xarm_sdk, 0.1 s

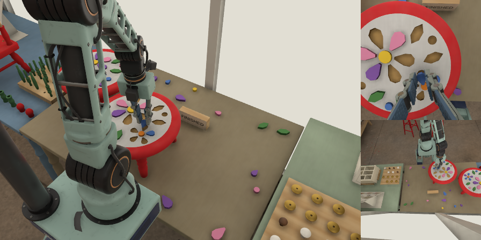R 318 120 203, 6 0 -100, 30 -95 2, 20. Base. Camera -190 -356 917, 58 37 -73, 54 -84 -1
arm.set_servo_cartesian([318.5, 120.5, 202.7, 179.0, -3.0, 17.3])
arm.set_gripper_position(120)
base.move(0.0, 0.0, 0.0)

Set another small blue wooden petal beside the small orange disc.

arm.set_servo_cartesian([317.5, 120.4, 199.7, 179.2, -2.9, 17.4])
arm.set_gripper_position(0)
base.move(0.0, -0.1, 0.0)
